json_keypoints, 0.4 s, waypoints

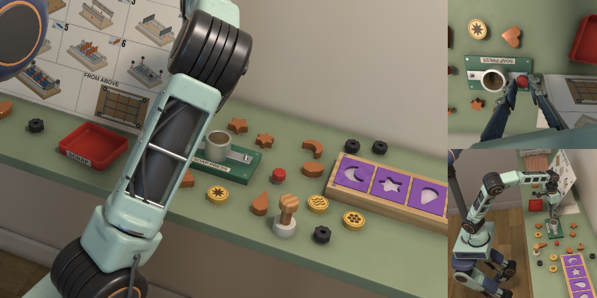R 502 148 1002, 0 0 -100, -46 89 0, 27. Camera -412 -400 1794, 70 36 -62, 51 -85 9
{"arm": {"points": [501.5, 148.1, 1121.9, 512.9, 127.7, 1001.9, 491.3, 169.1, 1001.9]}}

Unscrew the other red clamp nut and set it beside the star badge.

{"arm": {"points": [501.8, 148.7, 1131.4, 506.6, 139.9, 1011.4, 497.5, 157.7, 1011.4]}}
